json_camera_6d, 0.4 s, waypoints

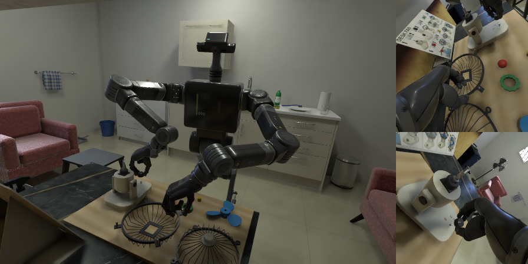R -246 175 885, -11 88 46, -99 -15 7, 18, tips 15 30 124, 24 63 125, 6 64 125, -10 42 56, -22 41 51. L -61 254 655, -7 96 28, 100 7 1, 22, tips 15 -28 124, 24 -65 126, 6 -65 125, -10 -40 66, -22 -39 59. Base. Camera 1267, 6 -96 -28
{"right": {"position": [-0.246, 0.175, 0.885], "rotation": [-0.131, 0.446, -0.886, -0.986, -0.154, 0.069], "gripper": 0.018, "thumb": [0.015, 0.030, 0.124], "index": [0.024, 0.063, 0.125], "middle": [0.006, 0.064, 0.125], "ring": [-0.010, 0.042, 0.056], "little": [-0.022, 0.041, 0.051]}, "left": {"position": [-0.061, 0.254, 0.655], "rotation": [0.014, -0.278, 0.961, 0.998, 0.068, 0.005], "gripper": 0.022, "thumb": [0.015, -0.028, 0.124], "index": [0.024, -0.065, 0.126], "middle": [0.006, -0.065, 0.125], "ring": [-0.010, -0.040, 0.066], "little": [-0.022, -0.039, 0.059]}, "base": [0.000, 0.000, 0.000]}

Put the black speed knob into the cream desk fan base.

{"right": {"position": [-0.247, 0.194, 0.891], "rotation": [-0.133, 0.456, -0.880, -0.987, -0.143, 0.075], "gripper": 0.004, "thumb": [0.016, 0.040, 0.121], "index": [0.023, 0.059, 0.123], "middle": [0.006, 0.058, 0.123], "ring": [-0.010, 0.042, 0.056], "little": [-0.021, 0.041, 0.051]}, "left": {"position": [-0.061, 0.254, 0.655], "rotation": [0.014, -0.278, 0.961, 0.998, 0.068, 0.005], "gripper": 0.022, "thumb": [0.015, -0.029, 0.124], "index": [0.023, -0.066, 0.125], "middle": [0.006, -0.065, 0.125], "ring": [-0.010, -0.040, 0.066], "little": [-0.021, -0.039, 0.060]}, "base": [0.000, 0.000, 0.000]}
